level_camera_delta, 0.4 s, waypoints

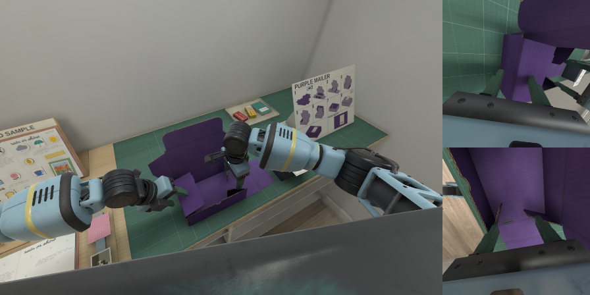R 43 550 355, -1 100 3, -46 -3 89, 76. L -146 546 268, 44 85 30, 78 -53 34, 52. Base. Camera 630, 0 74 67, 100 0 0

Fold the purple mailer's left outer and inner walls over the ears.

R499511498502501501499 L516520513511489552501 B500500500
